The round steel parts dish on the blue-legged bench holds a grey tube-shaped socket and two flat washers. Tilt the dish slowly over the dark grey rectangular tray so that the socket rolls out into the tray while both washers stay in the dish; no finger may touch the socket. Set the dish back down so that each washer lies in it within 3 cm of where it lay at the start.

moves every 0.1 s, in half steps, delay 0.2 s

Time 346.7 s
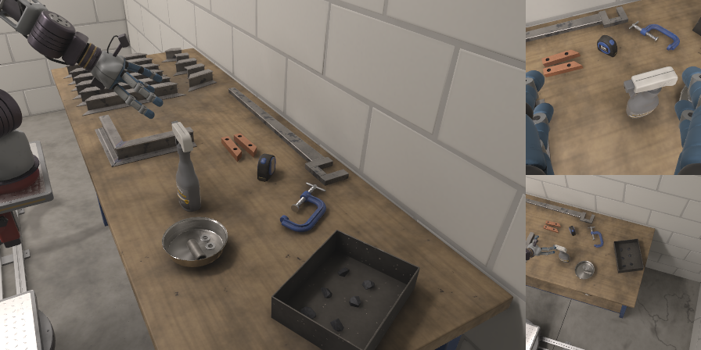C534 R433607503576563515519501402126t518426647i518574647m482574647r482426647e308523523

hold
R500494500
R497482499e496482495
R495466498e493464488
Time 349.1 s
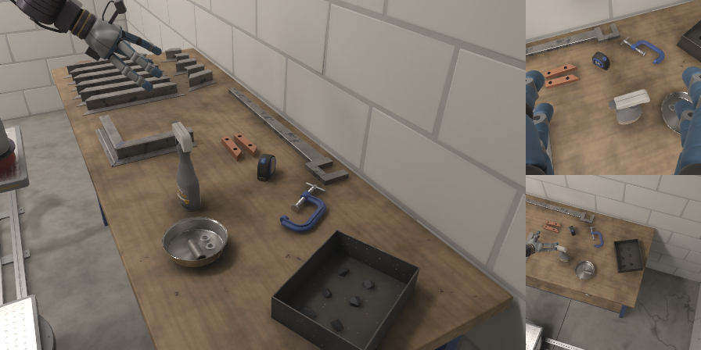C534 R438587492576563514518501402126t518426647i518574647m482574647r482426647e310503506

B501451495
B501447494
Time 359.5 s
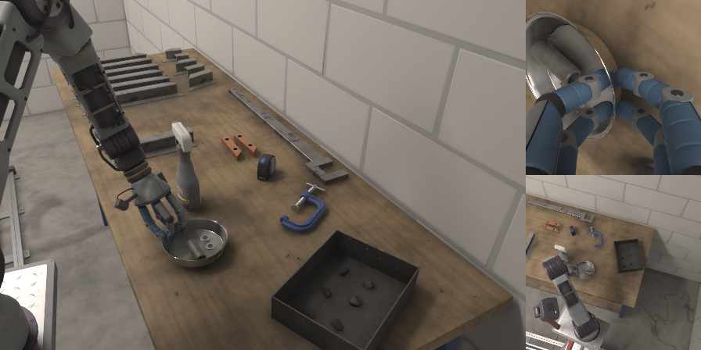C534 R448671450545585472428553544000t518493647i518507646m482508646r482494646e408533428

R500496500i500459470
R500488500m500461472
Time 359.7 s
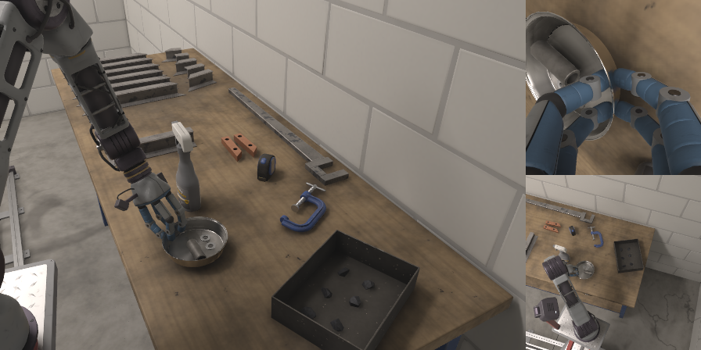C534 R448671450545585472427553544000t518494647i518506646m482506646r482494646e408533428

R502472499498500501500
R503456498495500503500
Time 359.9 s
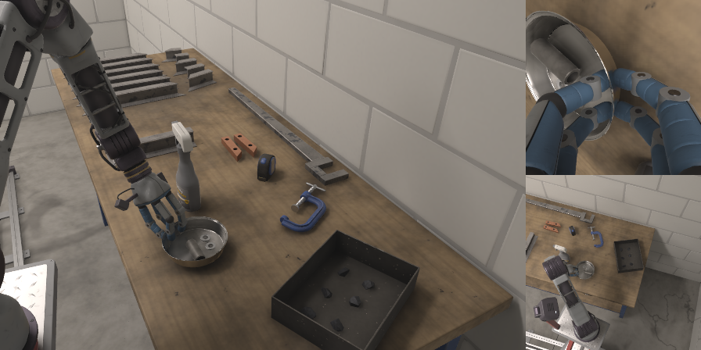C534 R448670450544585472427552544000t518494647i518507646m482506646r482494646e408532428

R510442497491498505500
R518430491488494507500
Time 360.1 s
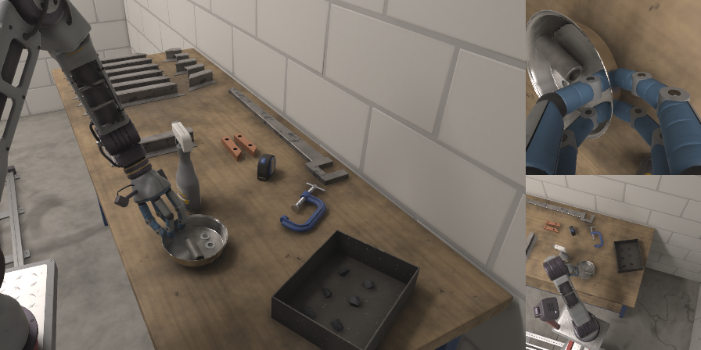C534 R448666450543585471426552544000t517494646i518507646m482506646r482493646e408529425

R529428482487488506500t502530480m500462473r500540470
R541436471491482501500
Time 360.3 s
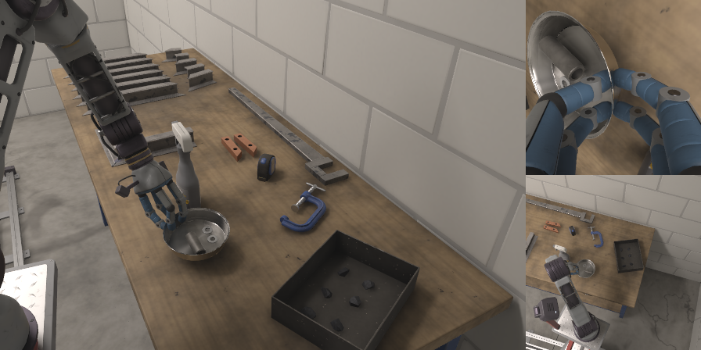C534 R451657448541586469423551539000t517494646i518506646m482506646r482493646e408526420

R551450465495476496500
R558462460498474497500
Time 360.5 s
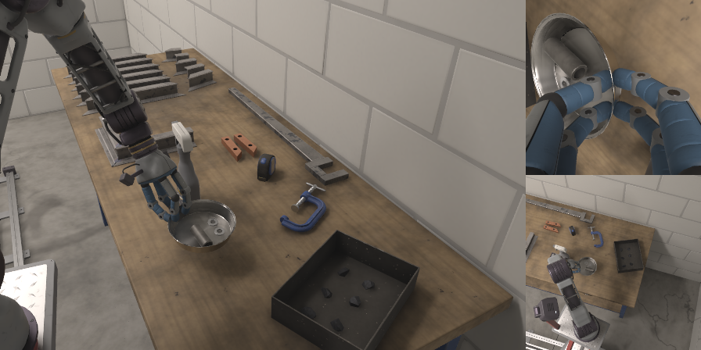C534 R456651445543585470420551532000t517494646i518506646m482506646r482493646e409522414

R560470459498474497500m500463473r500540468
R563476457500476496500
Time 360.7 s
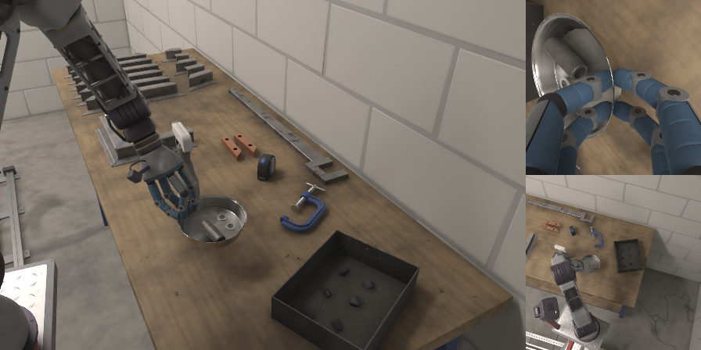C534 R461648442545585473418551525000t517494646i518506646m482506646r482493646e410518408

R566480458500476496500
R570484458499476498500
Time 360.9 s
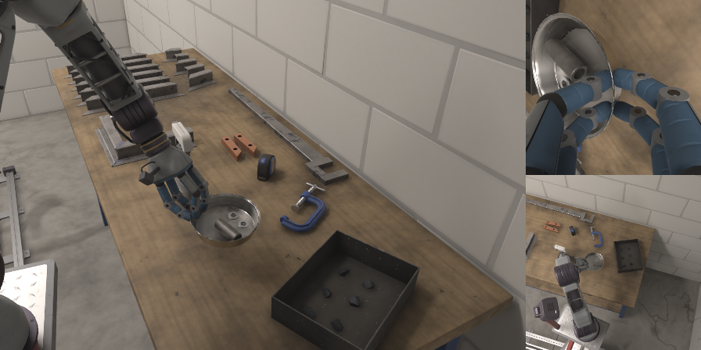C534 R469645436548585479416552516000t517494646i518506646m482506646r482493646e412516402

R572488457499478498500
R574490456500478496500
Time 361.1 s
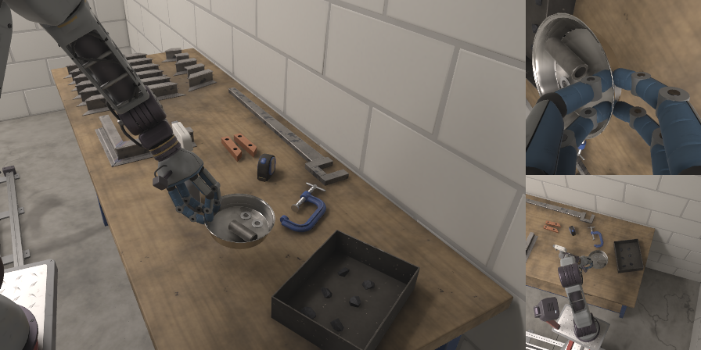C534 R475644433549585482415551510000t517494646i518506646m482506646r482493646e414514398

R574492456500478496500
R576494456498480497500
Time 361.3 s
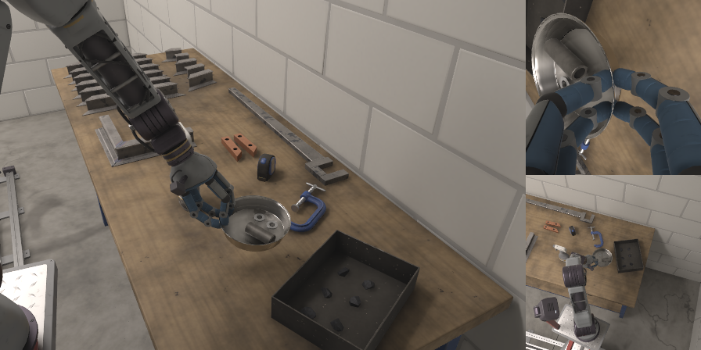C534 R483644428551585486414552503000t517494647i518506646m482506646r482493646e417514394

R579496457499480498500
R579496457501482497500
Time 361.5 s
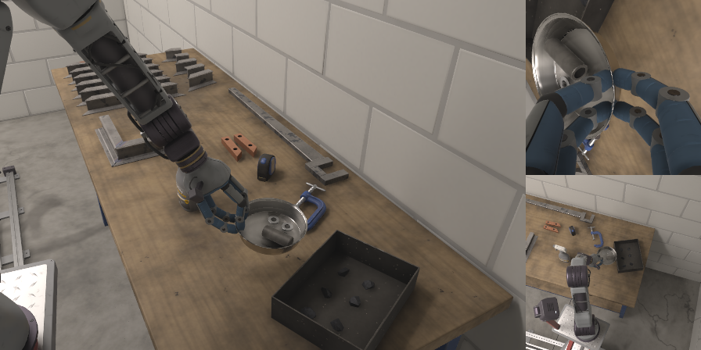C534 R491643423552585490414552496000t517494646i518506646m482506646r482493646e420513390

R581496456500484496500
R583498459500484496500i499460470m499463474r499541467
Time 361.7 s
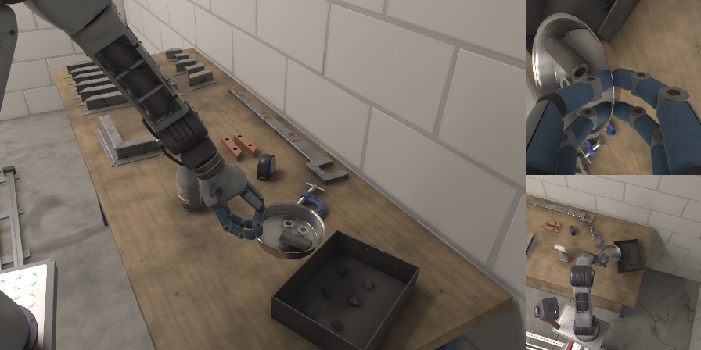C534 R500644419552585494415551490000t517494646i518506646m482506646r482493646e424514387

R583498459501486497500
R582498462501488497500
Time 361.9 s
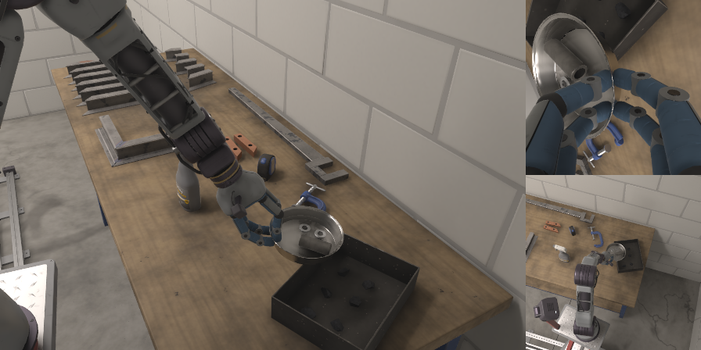C534 R509644414553585497416552485000t517494646i518506646m482506646r482493646e429515385

R575498466498490497500
R562496472498494497500
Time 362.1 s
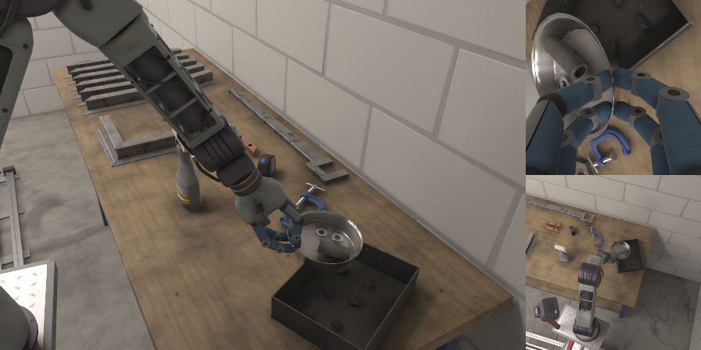C534 R517644410552585500416552481000t517494646i518506646m482506646r482493646e433517382

R546494479i499460470m499463474r499541467
R531492489501498497500i499460470m499463474r499541467
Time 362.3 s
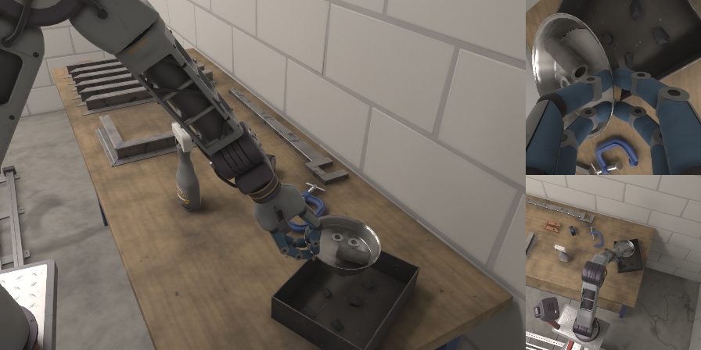C534 R524645407553585501417551479000t517494646i518506646m482506646r482493646e437518381

R519494496i499460471m499464475r499541467
Ri499460471m499464475r499541467
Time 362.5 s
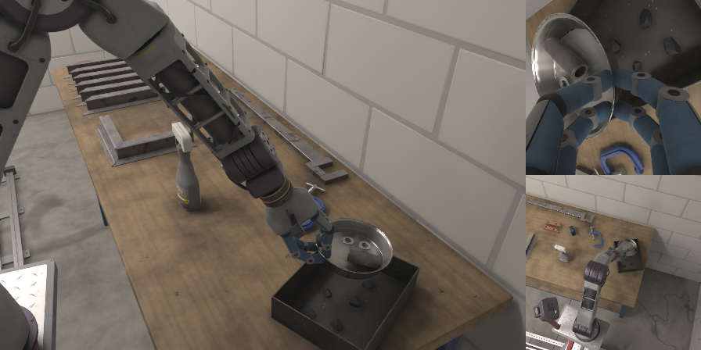C534 R528645405553585501417552478000t517494646i518506646m482506646r482493646e439519380

R503494501500500496500i499460471m499464475r499541467
R500492500i499460471m499464475r499541467
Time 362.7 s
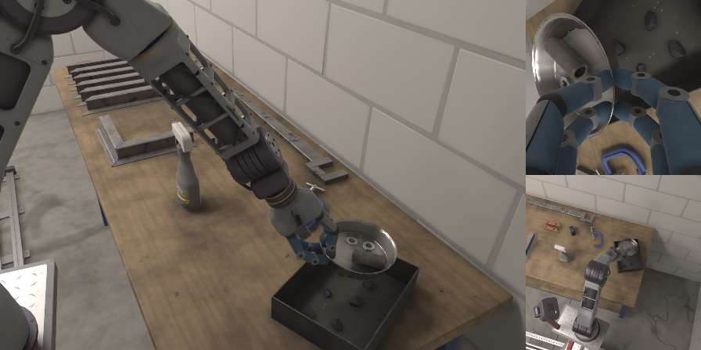C534 R529645405553585501417552478000t517494646i518506646m482506646r482493646e440519380

Ri499460471m499464475r499541467
Ri499460471m498464475r499541467
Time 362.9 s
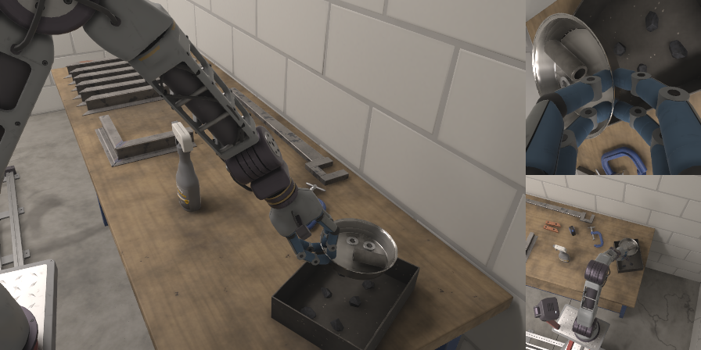C534 R529645405553585501418552478000t517494646i518506646m482506646r482493646e440519380

Rt503530479i499460470m498464475r499541466
Ri498460470m498464475r499541466
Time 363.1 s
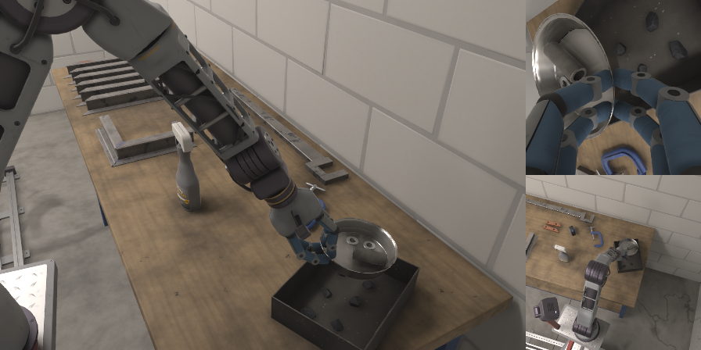C534 R529644405553584501418552478000t517494646i518506646m482506646r482493646e440519380

R501492502i498460470m498464475r499541466
Ri498460470m498464475r499541466
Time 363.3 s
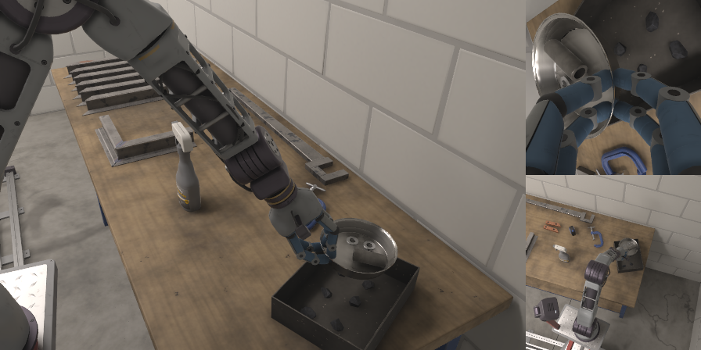C534 R529644405553584501418552478000t518494646i518507646m482506646r482493646e440519380

Ri498460471m498464476r498541466
R503494501i498460471m498464476r498541466
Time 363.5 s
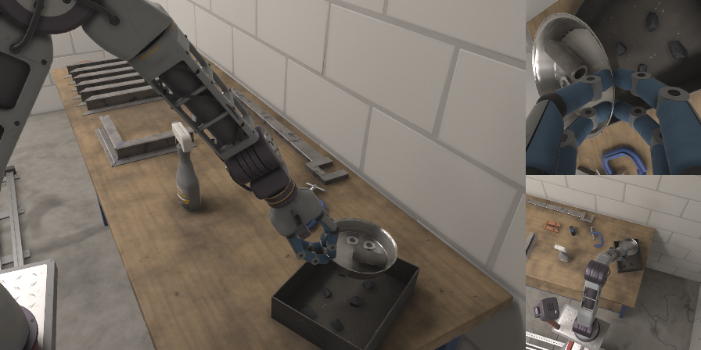C534 R529644405554584501418552478000t518494646i518506646m482506646r482493646e439519380

Ri498460471m498464476r498541466
Ri498460471m498464476r498541466
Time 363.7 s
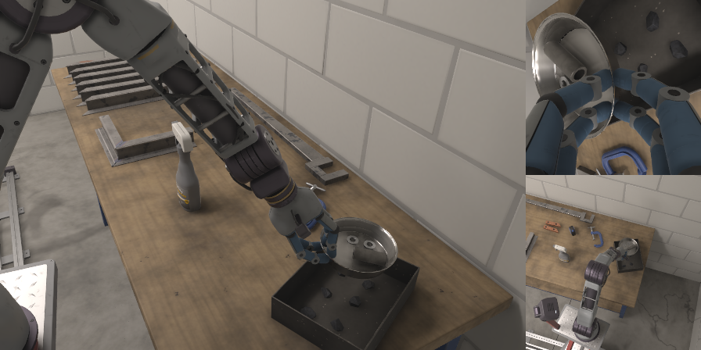C534 R529644405553584501418552478000t518494646i518506646m482506646r482493646e439519380

R501494497499498498500i498460471m498464476r498541466
R502494496496494498500i498460471m498464476r498541466
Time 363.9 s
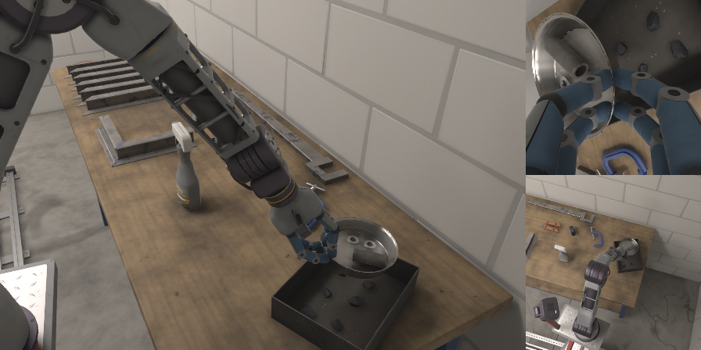C534 R529644405553585501418552478000t518494646i518507646m482506646r482493646e439519380

R503494493492486498500i498460471m498464476r498541465
R503492489485480498500i498460471m498464476r498541465
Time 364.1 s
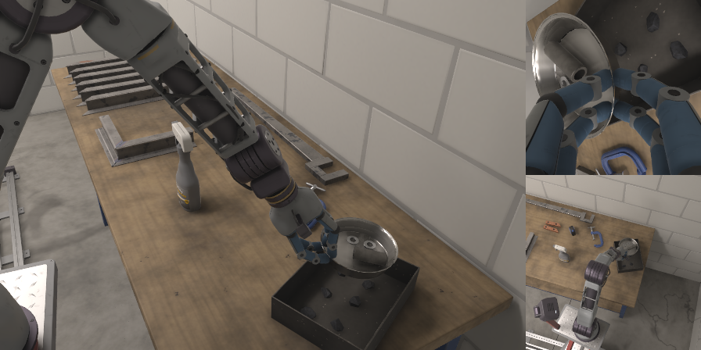C534 R529644405553585501418552476000t518494646i518507646m482506646r482493646e439519380

R505490485480478498500i498460471m498464476r498541465
R505490485477476497500i498460471m498464476r498541465
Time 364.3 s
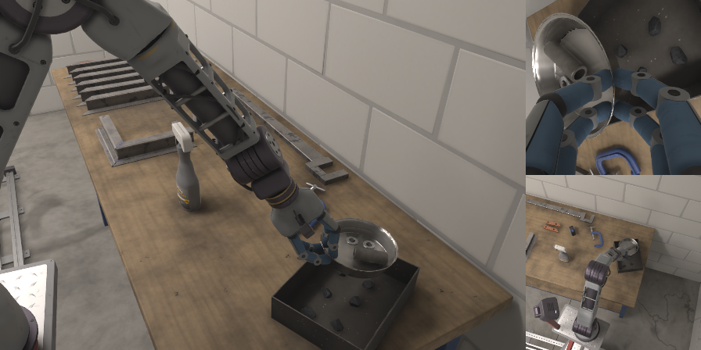C534 R529644404553585501420550467000t518494646i518506646m482506646r482493646e439519379

R506492487475474497500i498460471m498464476r498541465
R504494488474474495500i498460471m498464476r498541465
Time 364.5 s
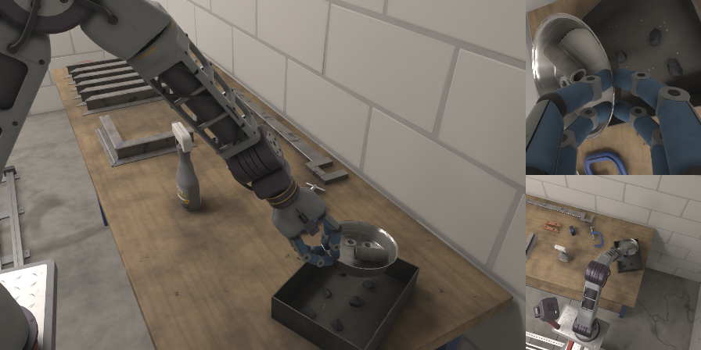C534 R530643402553585498424547456000t518494646i518506646m482506646r482493646e439519379

R505496490474476495500i498460471m498464476r498541465
R505496490474476495500i498460471m498464476r498541465
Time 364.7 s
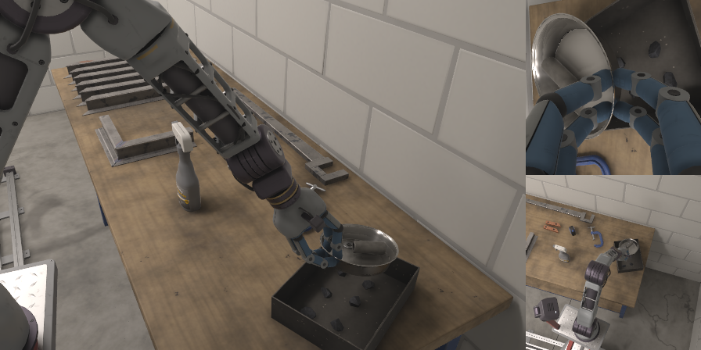C534 R530643400555583494431542441000t518494646i518506646m482506646r482493646e439519379

R505494490474476495500i498460471m498464476r498541465
R505496490474476495500i498460471m498464476r498541465
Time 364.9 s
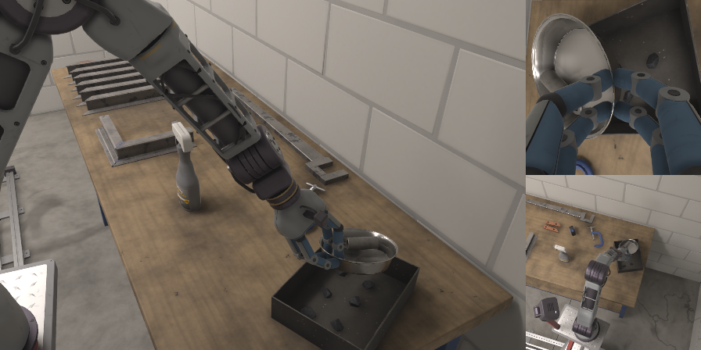C534 R531643399556582491437536431000t518494646i518506646m482506646r482493646e440519380

R507496491474478495500i498460471m498465476r498541465
R507498491475478494500i498460471m498465476r498541465
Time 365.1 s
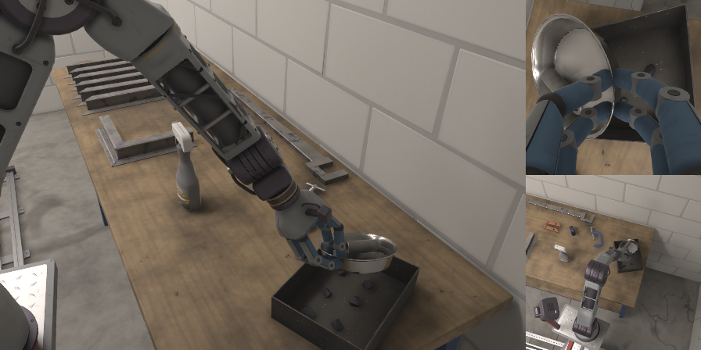C534 R532643398558581488442530424000t518494646i518506646m482506646r482493646e440520381

R507498491477476493500i498460471m498465477r498541465
R506500494479476492500i498460471m498465477r498541465
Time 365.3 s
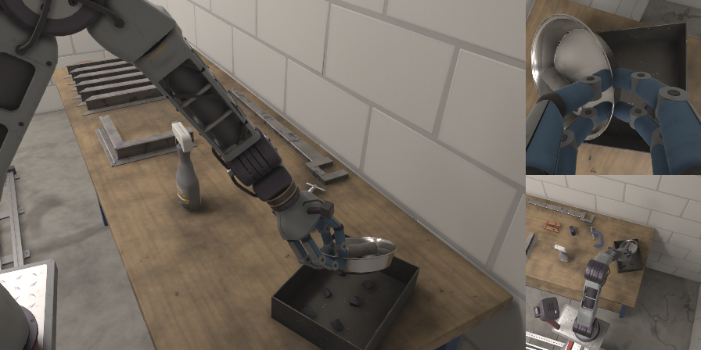C534 R532643397560579485449523417000t518494646i518506646m482506646r482493646e441520381

R506500494479478492500i498460471m498465477r498541465
R507500496481480492500i498461472m498465477r498541465
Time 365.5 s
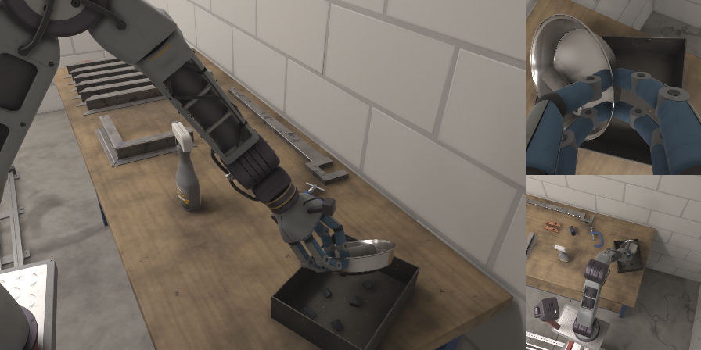C534 R533643396563576484458517411000t518494647i518506646m482506646r482493646e441521382

R507502496481480492500i498461472m498465477r498541465
R505502497482480490500i498461472m498465477r498541465
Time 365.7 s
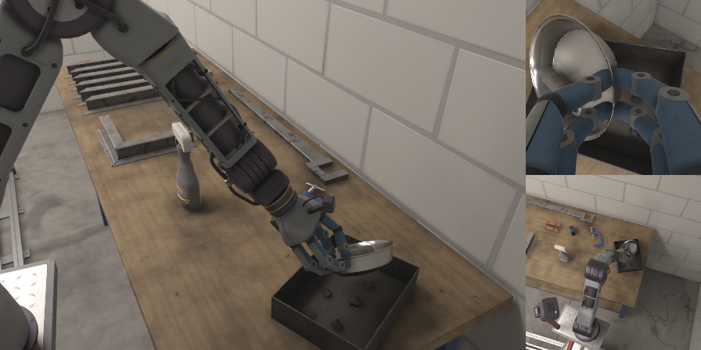C534 R534643395567573484467509406000t518494646i518506646m482506646r482493646e442521382

R503500498482480490500i498461472m498465477r498541465
R502496499482482490500i498461472m498465477r498541465
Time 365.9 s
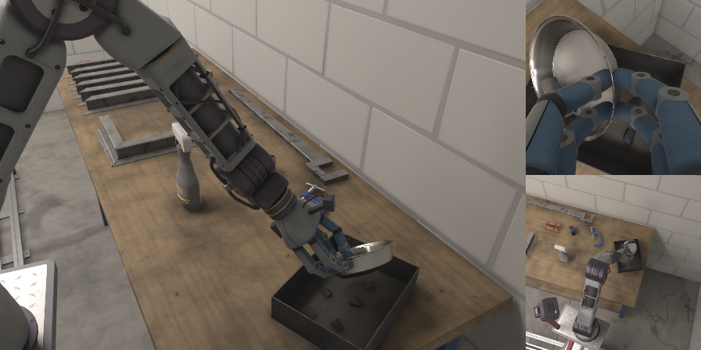C534 R535644395569570484473505404000t518494647i518506646m482506646r482494646e443522383

R502498499481482488500i498461472m498465477r498541465
R501498502483482487500i498461472m498465477r498541465
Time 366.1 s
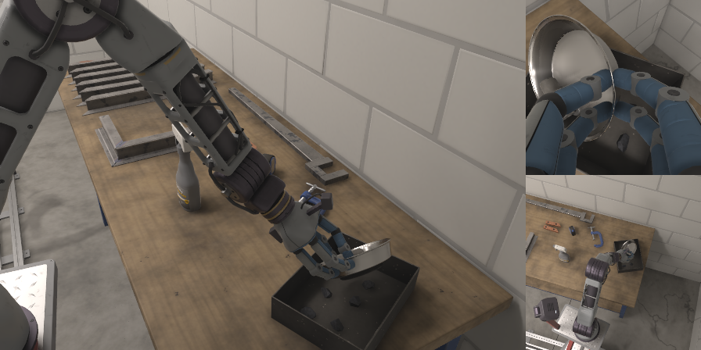C534 R535644395574566484481497402000t518494647i518506646m482506646r482494646e443522383

R499498503483484487500i498461472m498465477r498541465
R498498504485486486500i498461472m498465477r498541465
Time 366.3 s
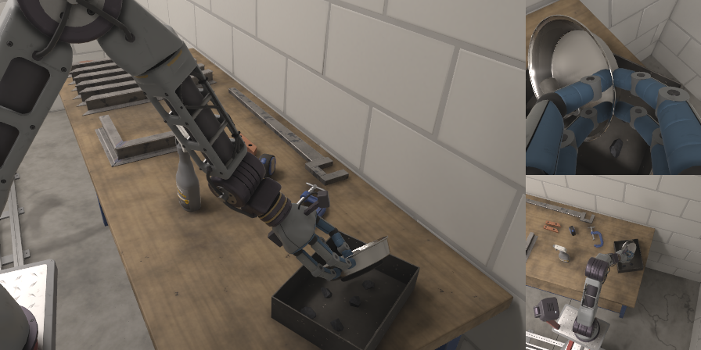C534 R536644395577561484488491401000t518494646i518506646m482506646r482494646e444523384

R497500507485486486500i498461472m498465477r498541465
R495498508485488486500i498461472m498465477r498541465
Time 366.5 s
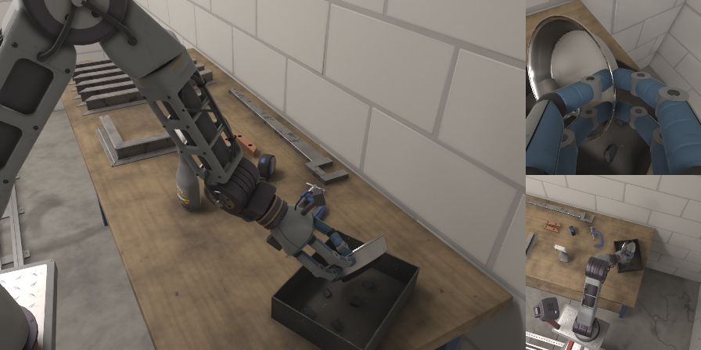C534 R536644396581557485492485401000t518494646i518506646m482506646r482494646e445524385

R492498507485490486500i498461472m498465477r498541465
R494496506486492485500i498461472m498465477r498541465
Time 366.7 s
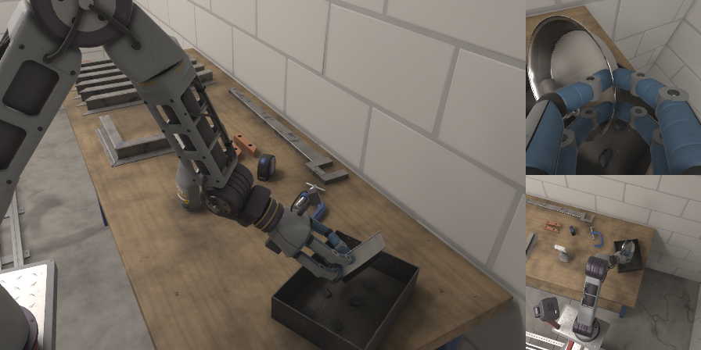C534 R535643397584552485496479402000t518494646i518506646m482506646r482494646e446525387

R494498506487492487500i498461472m497465477r498541465
R492498507487494487500i498461472m497465477r498541465
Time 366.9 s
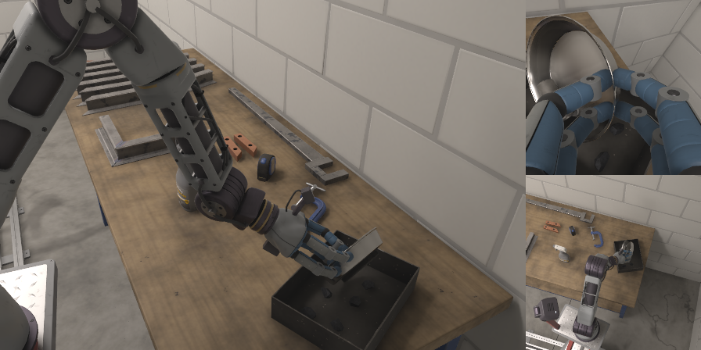C534 R535643397587547485498473404000t518494646i518506646m482506646r482494646e447527389

R491498508489496486500i498461472m497465477r498541465
R491496508490500487500t503531478i498461472m497465477r498540465
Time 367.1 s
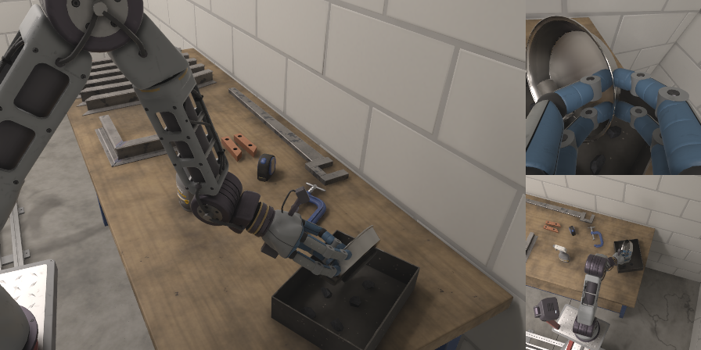C534 R534643398589543485499470405000t518494646i518506646m482506646r482494645e448528391

R492496507490502487500i498461472m497465478r498540465
R492496510493502488500i498461472m497465478r498540466
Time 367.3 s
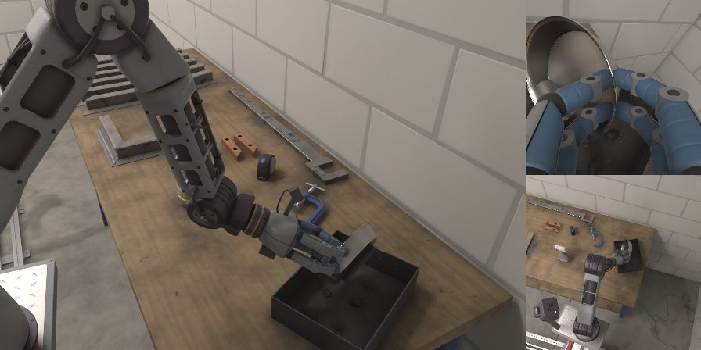C534 R533643398591539484498466406000t518494646i518506646m482506646r482494645e449530393

R494498506495502491500i498461472m497465478r498540466
R495496503497502495500i498461471m497464477r498540466
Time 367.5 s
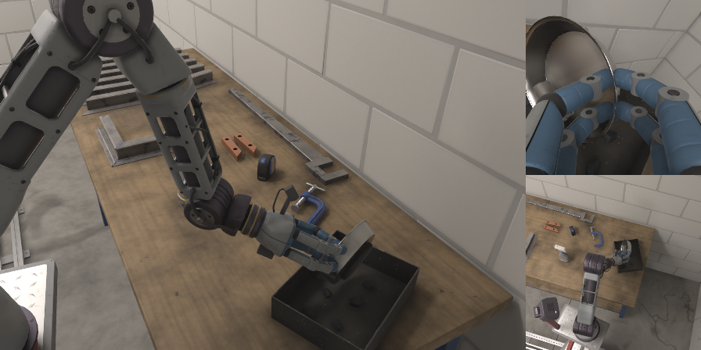C534 R533642399592534482496463407000t518494646i518506646m482506646r482494645e449531395

Ri498461471m497464477r498540466
Ri498461471m497464477r498540466
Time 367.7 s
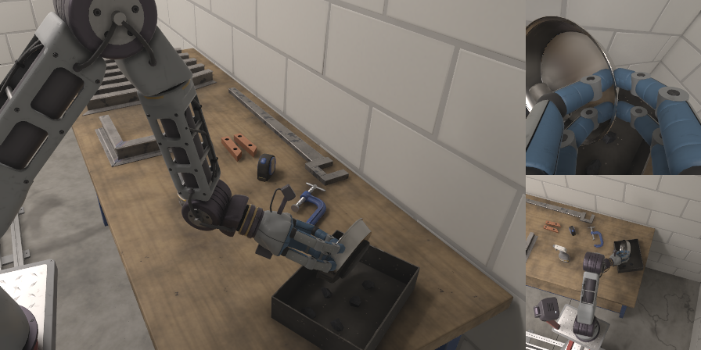C534 R532642400593533481494461408000t518494646i518506646m482506646r482494645e449532397

Ri498460471m497464477r498540466
Ri497460471m497464477r498540466
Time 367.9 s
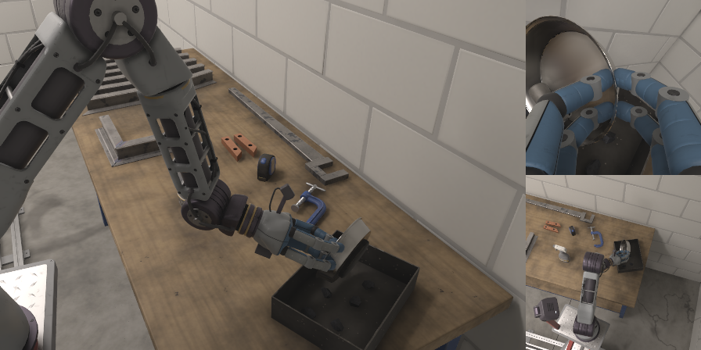C534 R532642400593532480494461408000t518494646i518506646m482506646r482494645e449532397

Ri497460471m497464477r498540466
Ri497460471m497464477r498540466
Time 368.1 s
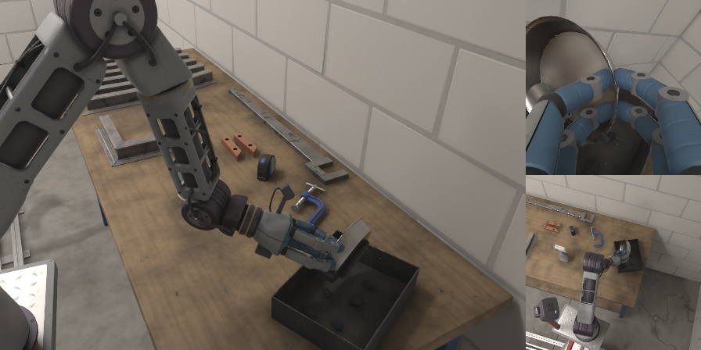C534 R532642400593532480494461408000t518494646i518506646m482506646r482495645e449532397

R498500501i497460471m497464477r498540466
R497502499i497460471m497464477r498540466
Ri497460471m497464477r498540466
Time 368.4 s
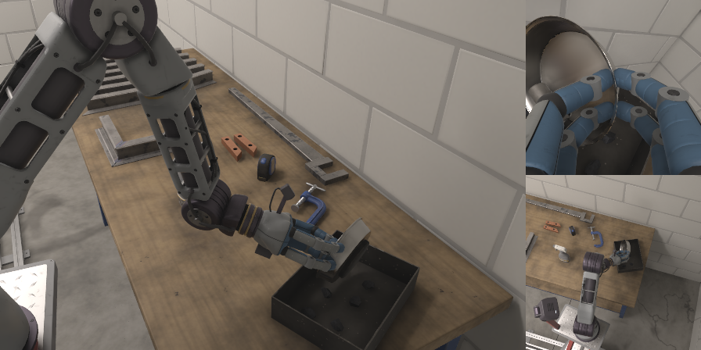C534 R532642400593532480494461408000t518494646i518506646m482506646r482494645e449532397

R500498500i497460471m497464477r498540466
Ri497460471m497464477r498540466
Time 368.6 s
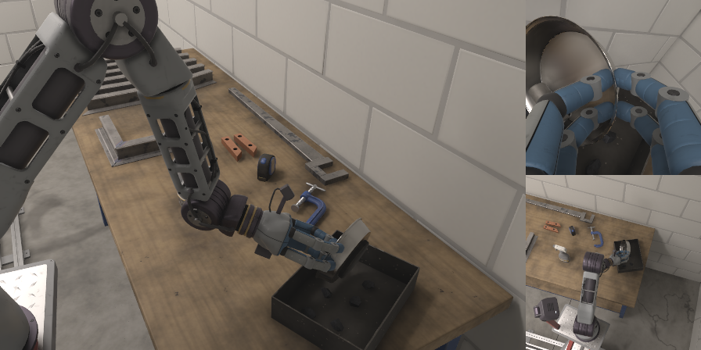C534 R532642400593532480494461408000t518494646i518506646m482506646r482495645e449532397

R500498500i497460471m497464477r498540466
R500498500501500497500i497460471m497464477r498540466
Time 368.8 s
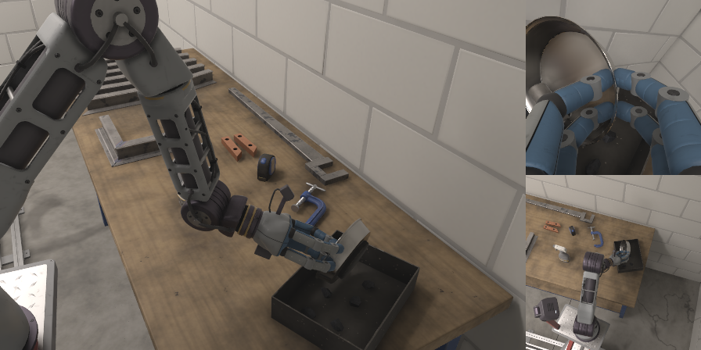C534 R532642400593532480494461408000t518494646i518506646m482506646r482495645e449532397

R498498501i497460471m497464477r498540466
R497498502498500497500i497460471m497464477r498540466
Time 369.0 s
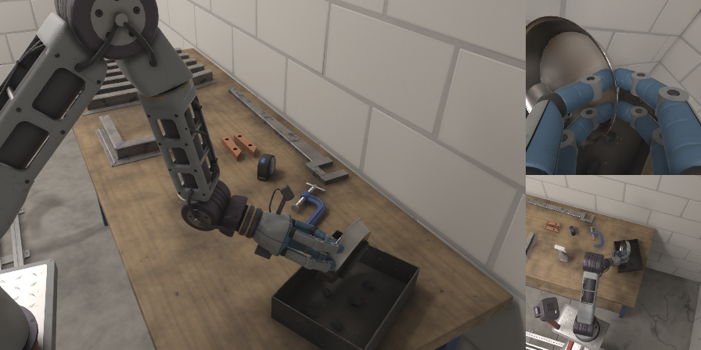C534 R532642400593532480494461408000t518494646i518506646m482506646r482494645e450532397

R497498502497500495500i497460471m497464477r498540466
R499498503499500494500i497460471m497464477r498540466
